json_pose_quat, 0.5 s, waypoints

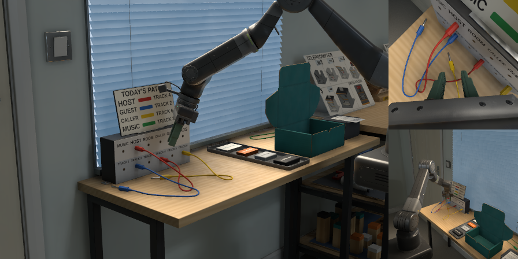R 639 405 124, 22 30 -93, 81 -59 0, 30. Base. Camera -649 1479 552, 72 -65 -23, -67 -74 -1
{"arm": {"position": [0.639, 0.405, 0.124], "rotation": [0.085, -0.875, -0.444, -0.171], "gripper": 0.030}, "base": [0.000, 0.000, 0.000]}

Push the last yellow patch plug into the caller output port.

{"arm": {"position": [0.629, 0.387, 0.122], "rotation": [0.103, -0.826, -0.530, -0.161]}}
